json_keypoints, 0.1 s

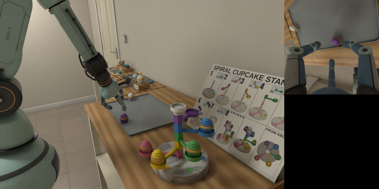R 406 102 990, 39 32 -86, -66 -55 -50, 66, tips 0 -41 147, 36 20 147, -35 21 147. Base. Camera 140 -759 1344, 39 86 -33, 90 -44 -8
{"arm": {"points": [359.6, 63.5, 1093.8, 434.5, 126.0, 1011.7, 377.3, 78.2, 968.3], "thumb": [0.0, -41.1, 146.7], "index": [36.1, 20.4, 146.7], "middle": [-35.3, 20.8, 146.8]}, "base": [0.0, 0.0, 0.000]}

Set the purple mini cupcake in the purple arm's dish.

{"arm": {"points": [367.8, 60.6, 1073.5, 442.6, 123.3, 991.6, 386.0, 75.4, 948.3], "thumb": [0.0, -41.3, 146.6], "index": [36.5, 20.6, 146.7], "middle": [-35.4, 20.9, 146.7]}, "base": [0.1, 0.0, 0.000]}
